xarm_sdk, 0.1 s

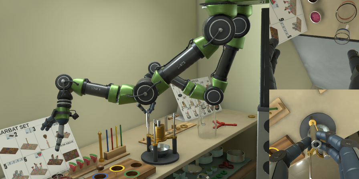R 541 -78 253, -4 -6 -100, -68 -73 7, 6, tips 0 -12 145, 12 11 146, -12 11 147. L 728 506 275, 47 14 -87, -80 49 -35, 126, tips 0 75 145, 12 -74 147, -12 -74 147. Base. Camera -213 1584 744, 44 -88 -20, -90 -43 -5
right.set_servo_cartesian([540.5, -77.5, 252.9, 176.0, -0.4, -43.3])
right.set_gripper_position(42)
right.move_thumb(0.0, -12.1, 144.9)
right.move_index(11.5, 11.1, 146.5)
right.move_middle(-11.5, 11.4, 146.7)
left.set_servo_cartesian([728.0, 506.0, 275.2, -158.1, 20.0, -113.7])
left.set_gripper_position(850)
left.move_thumb(0.0, 75.2, 145.4)
left.move_index(11.5, -74.1, 146.5)
left.move_middle(-11.5, -74.1, 146.5)
base.move(0.0, 0.0, 0.0)

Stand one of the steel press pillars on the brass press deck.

right.set_servo_cartesian([539.9, -77.6, 219.2, 176.2, -0.5, -43.3])
right.set_gripper_position(0)
right.move_thumb(0.0, -1.3, 140.3)
right.move_index(11.5, 3.3, 143.5)
right.move_middle(-11.5, 2.6, 143.0)
left.set_servo_cartesian([728.1, 505.9, 275.2, -158.2, 20.0, -113.7])
